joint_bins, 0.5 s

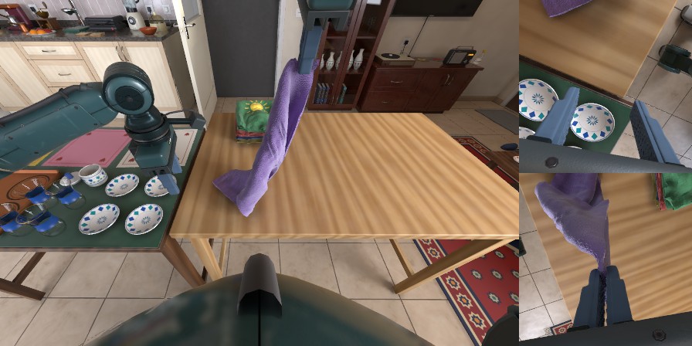R joints 121 24 -83 88 103 -103 -25, 466 -76 1186, 28 1 -96, 96 2 28, 5. L joints 77 49 -67 116 86 -105 -15, 414 196 959, 5 0 -100, -98 -18 -5, 54. Torso joints 352. Base. Head 0 45. Camera 111 0 1282, 71 0 -71, 0 -100 0

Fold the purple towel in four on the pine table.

130 127 128 125 129 126 126 0 132 127 128 127 131 126 128 126 163 128 128 128 128 128
